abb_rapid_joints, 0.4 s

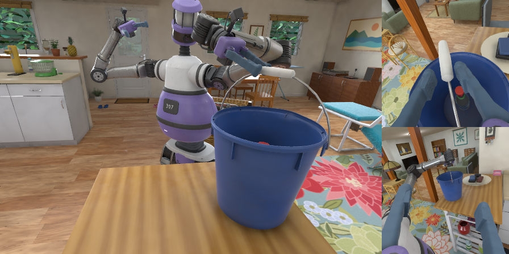R joints 78 43 -7 133 -73 67 51, 273 -120 1432, 26 96 -7, 86 -27 -43, 100. L joints 140 61 -121 95 -133 114 88, 479 583 1323, 15 89 -43, 99 -16 0, 31. Torso joints 274. Camera 999 756 1379, -75 -54 -39, -60 80 3
T_ROB_R: MoveAbsJ [77.8,43.5,-7.3,133.2,-73.0,67.0,51.3], vmax, fine, tool0;
T_ROB_R: g_MoveTo 100.0;
T_ROB_L: MoveAbsJ [139.9,60.9,-120.8,95.5,-133.4,114.1,87.8], vmax, fine, tool0;
T_ROB_L: g_MoveTo 30.7;
Set_torso [274.4];

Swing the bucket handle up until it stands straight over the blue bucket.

T_ROB_R: MoveAbsJ [77.7,43.5,-7.4,133.3,-73.1,67.0,51.3], vmax, fine, tool0;
T_ROB_L: MoveAbsJ [149.2,52.5,-128.4,94.0,-123.4,115.2,90.4], vmax, fine, tool0;
T_ROB_L: g_MoveTo 59.6;
